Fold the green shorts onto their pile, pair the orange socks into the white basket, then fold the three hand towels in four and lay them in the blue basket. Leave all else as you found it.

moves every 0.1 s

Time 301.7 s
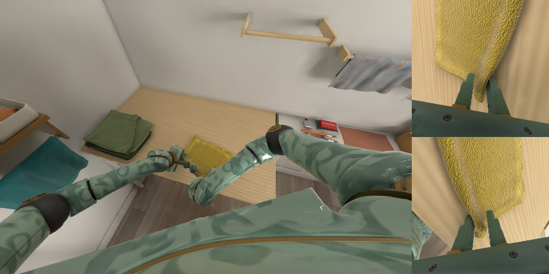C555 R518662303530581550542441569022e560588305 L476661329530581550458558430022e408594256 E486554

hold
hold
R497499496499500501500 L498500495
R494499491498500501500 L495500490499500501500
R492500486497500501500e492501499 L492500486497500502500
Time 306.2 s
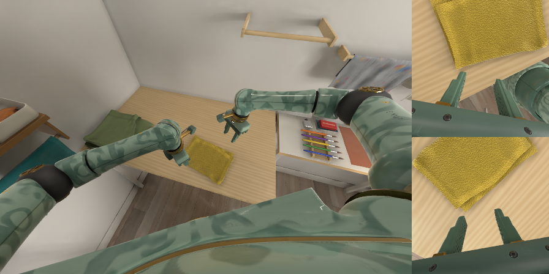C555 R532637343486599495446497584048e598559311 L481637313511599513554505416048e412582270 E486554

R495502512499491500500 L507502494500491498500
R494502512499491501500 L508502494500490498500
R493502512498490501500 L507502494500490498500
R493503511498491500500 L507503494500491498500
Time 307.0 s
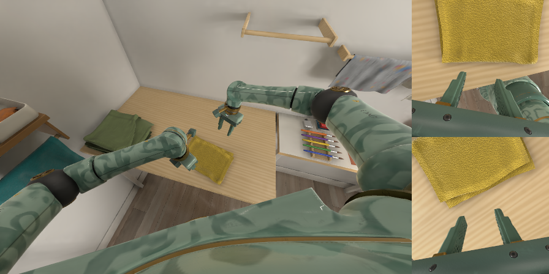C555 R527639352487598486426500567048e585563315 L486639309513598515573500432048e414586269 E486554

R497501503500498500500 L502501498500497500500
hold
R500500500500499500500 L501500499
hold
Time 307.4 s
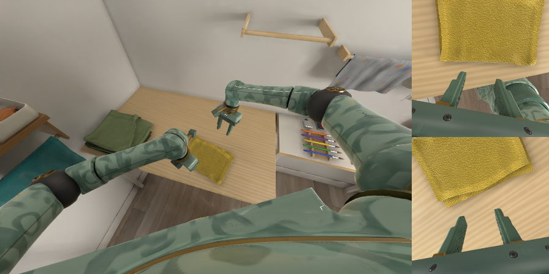C555 R526640353487598485425500566048e583563316 L487640308513598515575500434048e415586269 E486554

hold
R497501498 L502500501500499499500
R494502495500499500500 L504502502500498499500
R490504492500497500500 L507504504500497500500
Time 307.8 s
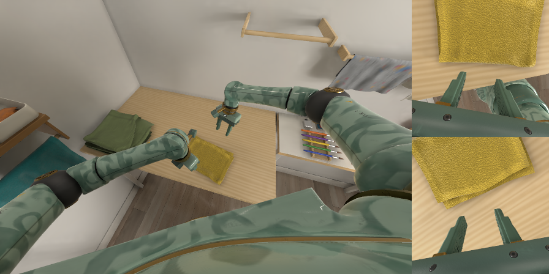C555 R525641352487598485424500565048e583563316 L487640309513598515576500435048e415587269 E486554

R487506490500496500500 L509506505500497500500
R485508488500496500500 L510509506500496500500
R484510487501495500500 L511511506500495500500
R483512487501494500500 L511513506500494500500
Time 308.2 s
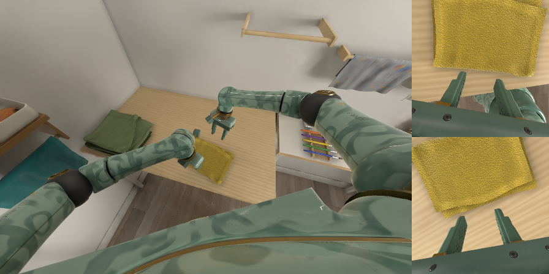C555 R518644348488598484420500560048e579566316 L492644312512598515580499440048e421589270 E486554

R484514487500494500500 L510514506501494500500
R487516490500494500500 L509515505501494500500
R490517492500494500500 L507516503500494500500
R493518494500494500500 L504518502500494500500
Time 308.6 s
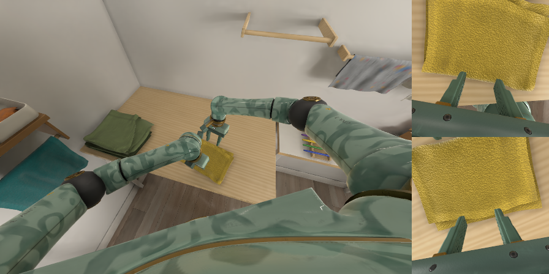C555 R513650344490598483415500553048e573570315 L496650314511598517585500447048e427591269 E486554

R497518497500495500500 L502518501501495500500
R499518499500497500500 L501518500
R499518500 L500517499500499500500
R500517500 L499515499
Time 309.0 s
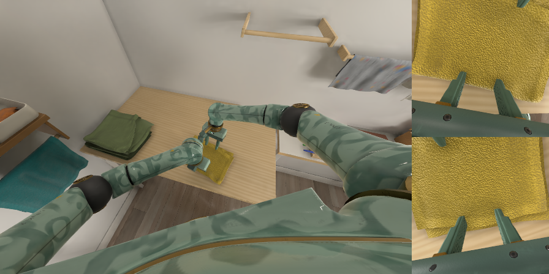C555 R512660342491598482412500548048e569575313 L496659314510598517588500452048e430594268 E486554

R500514499 L500513499
R500512499 L500510500
R500508500 L500507500
R500504500 L500504499500500500503
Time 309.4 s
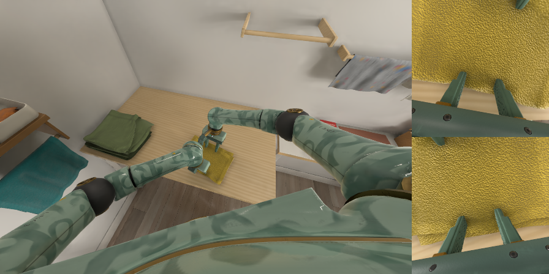C555 R512665342491598482412500548048e566578312 L497664315510598517588500452048e432595267 E486554

L499502499500500500503
L499502500
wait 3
R500502500
R500503500
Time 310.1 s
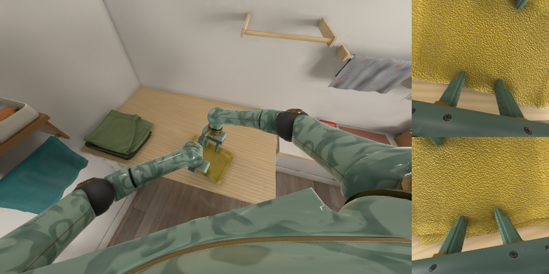C555 R512665343491598483412500548048e566578312 L497664315510598518588500452050e432595267 E486554

hold
hold
R500502500500500500495 L499502500500500500493
hold
hold
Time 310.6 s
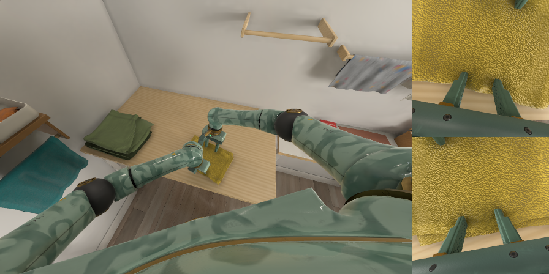C555 R512665343491598483412500548048e566578312 L497664315510598518588500452043e432595267 E486554

hold
hold
R501503499500500500497
hold
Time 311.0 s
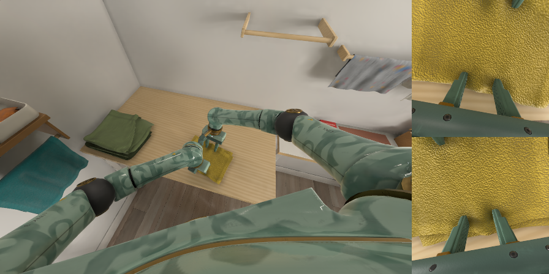C555 R511665343491598483412500548041e566578312 L497664315510598518588500452043e432595267 E486554

hold
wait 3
R501503499500500500503
hold
hold
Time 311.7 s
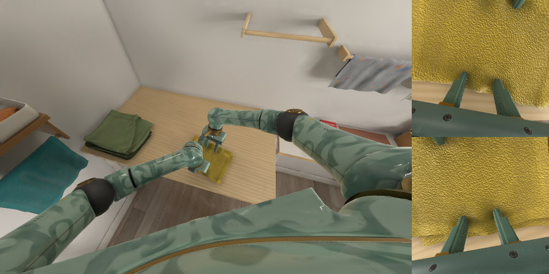C555 R511665343490598483412500548044e566578312 L497664315510598518588499452043e432595267 E486554

R501502499500500500497
hold
hold
hold
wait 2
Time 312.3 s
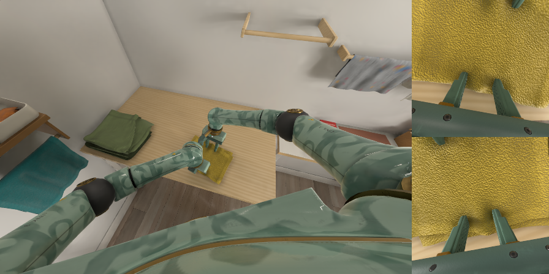C555 R511665343490598483412500548041e567578312 L497664315510598518588499452043e432595267 E486554

R501503499499500500503
hold
R501503499500500500497
hold
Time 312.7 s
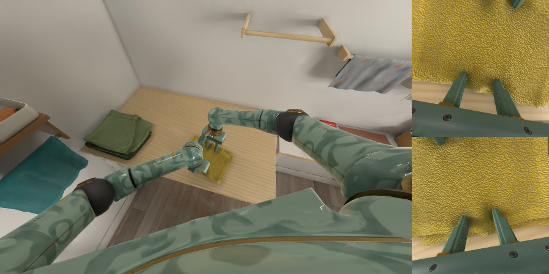C555 R512665343490598483412499548041e566578312 L497664315510598518588499452043e432595267 E486554

hold
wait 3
R501503499500500500503
hold
hold
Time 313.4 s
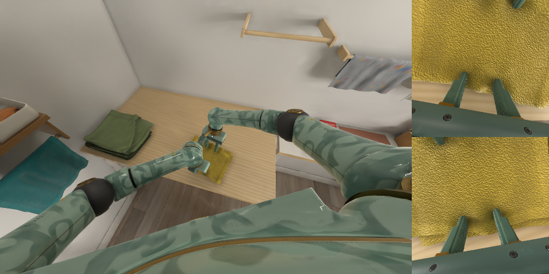C555 R512665343490598483412499548044e567578312 L497664315510598518588499452043e432595267 E486554

R501503499499500500497
hold
hold
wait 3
R500503499500500499503
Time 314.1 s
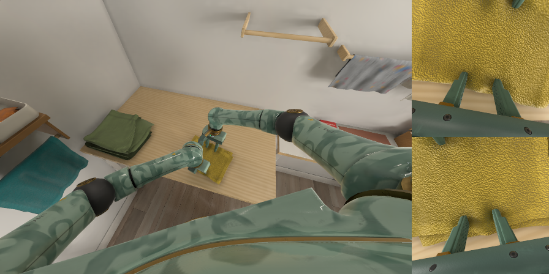C555 R512665343490598482412500548041e566578312 L497664315510598518588500452043e432595267 E486554

hold
R501503499500500500500
R501502499500500500497
hold
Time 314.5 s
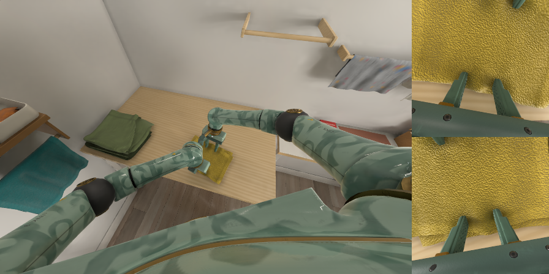C555 R511665343491598483412500548043e566578312 L497664315510598518588500452043e432595267 E486554

hold
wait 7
R501503499500500500495 L499502500500500501492
hold
R501503499499500500497
